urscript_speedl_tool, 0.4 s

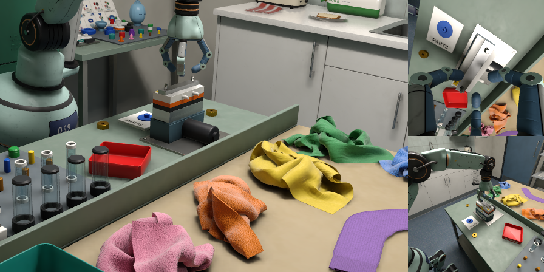R -27 398 1467, -1 100 -1, 81 0 -58, 47, tips 0 -33 136, 26 15 133, -26 15 132. Base. Camera 570, 2 36 93, 100 -6 0

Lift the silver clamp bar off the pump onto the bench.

speedl(in_tool([-0.003, 0.001, 0.020, 0.00, 0.00, 0.00]), a=5)
rq_move(169)
set_thumb([0.000, 0.000, 0.000])
set_index([0.000, 0.000, 0.000])
set_middle([0.000, 0.000, 0.000])
set_base([0.000, 0.000, 0.000])
